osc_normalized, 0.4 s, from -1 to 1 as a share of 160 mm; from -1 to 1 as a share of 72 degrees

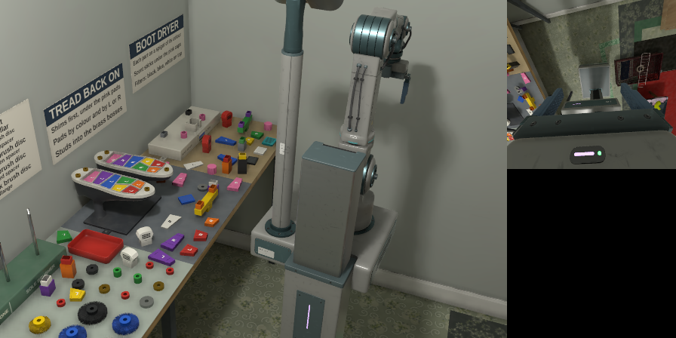R 412 18 446, 0 0 -100, 0 -100 0, 110. Base. Camera -1272 -320 1174, 77 36 -52, 44 -90 3

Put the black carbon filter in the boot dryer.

[0.000, 0.000, 0.000, 0.000, 0.000, 0.000, -1.00, 0.651, 0.028, 0.072]
